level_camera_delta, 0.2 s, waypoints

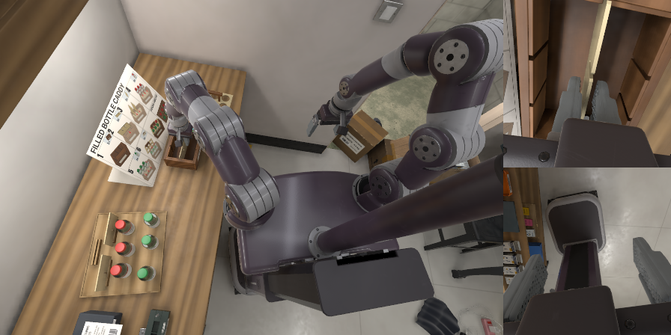R 341 685 478, 0 100 0, 99 0 13, 94. L -188 937 548, 0 100 0, 99 0 -12, 16. Base. Camera 1019, 11 90 42, 99 -12 0

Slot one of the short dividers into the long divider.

R500500500500500500500 L500500500 B500500500
